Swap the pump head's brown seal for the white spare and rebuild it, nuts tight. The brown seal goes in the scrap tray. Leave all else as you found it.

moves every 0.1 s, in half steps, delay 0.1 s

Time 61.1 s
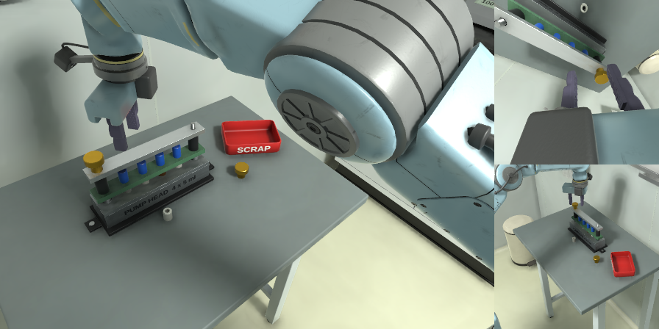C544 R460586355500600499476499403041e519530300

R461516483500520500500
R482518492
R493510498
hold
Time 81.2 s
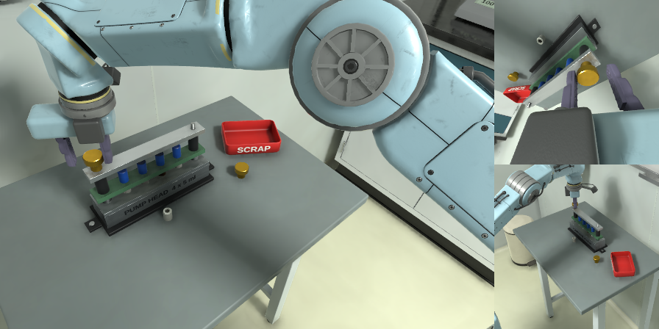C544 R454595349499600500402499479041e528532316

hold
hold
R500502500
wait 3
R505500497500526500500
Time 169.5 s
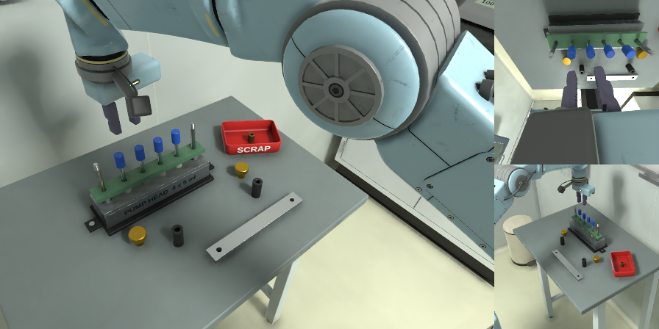C544 R459589355500600500568500573024e524528308

R498532499
R500514500500504500500
hold
R500500500
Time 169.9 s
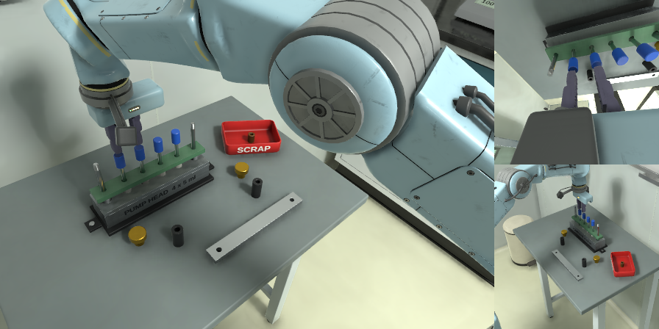C544 R458595355500600500576500565024e523529308

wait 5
R500508500
R500518500
R500526500
R500528500
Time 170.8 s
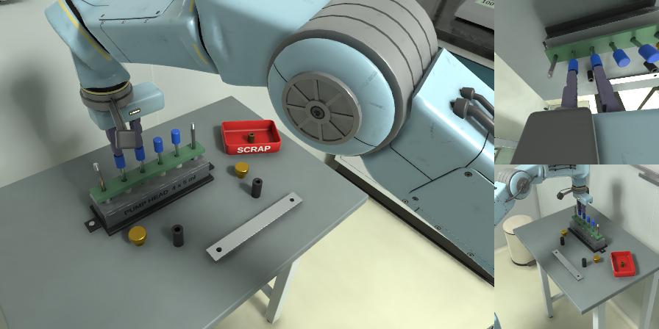C544 R458597355500600500576500565024e523530308

R500536500500498500500
R500546500
R500550500
R500550500
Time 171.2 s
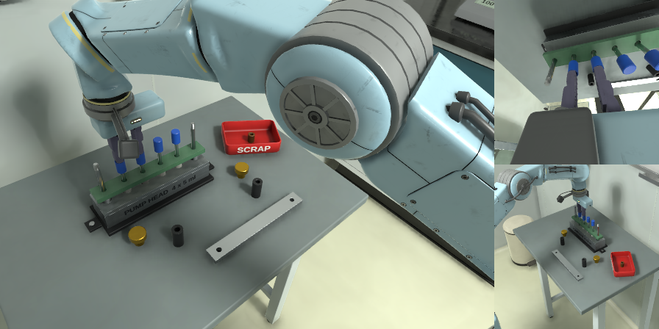C544 R458601355499600500575500566024e522531308

R500546502
R500540502
R500530502
R500528500
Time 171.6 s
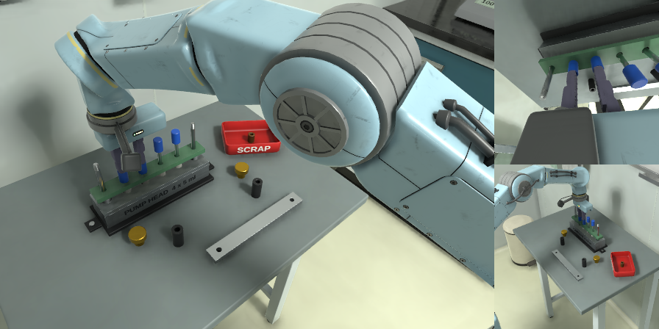C544 R458606355499600500575500566024e522533308

hold
hold
R500516502
R500502502
R500476502
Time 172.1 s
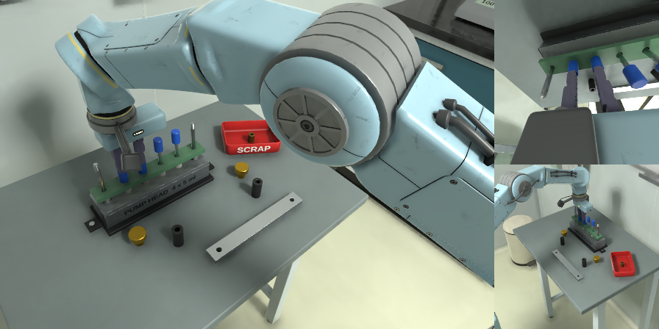C544 R458606355500600500575500566024e522533308

R503448505
R516426515
R529428528
R542448539
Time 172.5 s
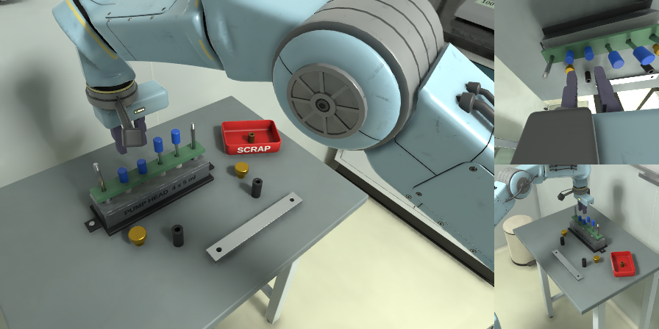C544 R462592358499600500575501566024e525526309

R548476544
R542508539
R534526529
R518530516
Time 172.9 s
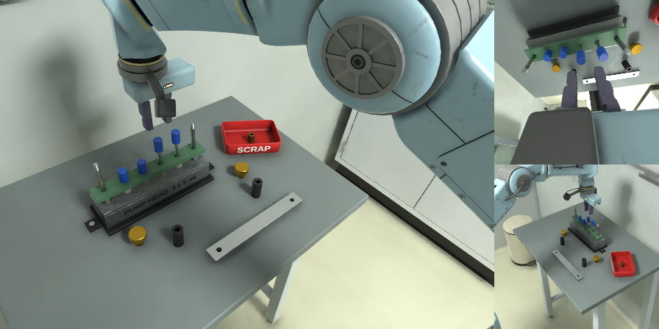C544 R471592366499600500575501566024e530523313

R506522507
R500512500
R500504500
hold
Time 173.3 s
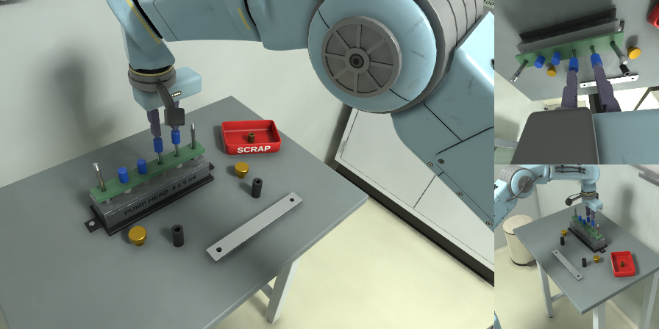C544 R472595367499600500575501566024e530523314

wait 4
R500510500
R500518500
R500526500
R500528500
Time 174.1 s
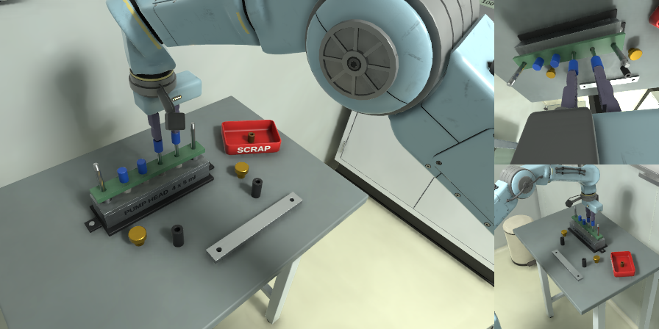C544 R472597367499600500575500566024e530524314

R500536500
R500546500
R500550500
R501550498
